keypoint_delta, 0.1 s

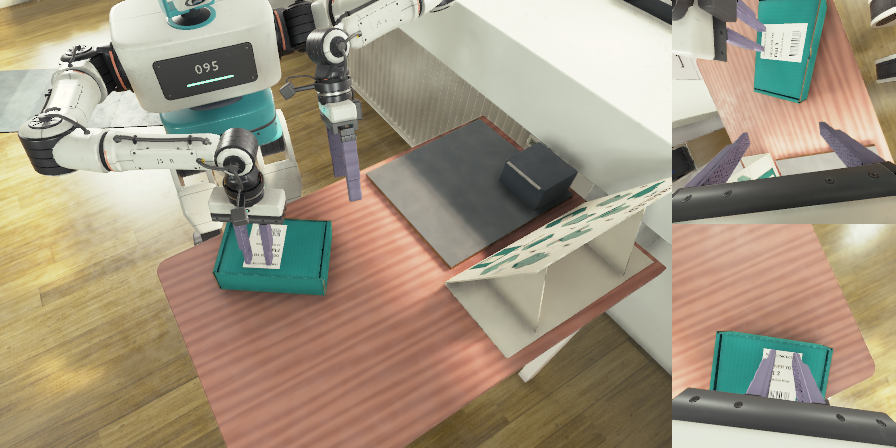R -176 774 499, -1 99 -14, -100 0 8, 30. L 4 691 622, 12 89 -44, -22 45 86, 128. Base. Camera 1608, -2 80 60, 100 3 0

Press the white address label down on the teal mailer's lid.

R502507533501499500501499500 L500500500 B500500500
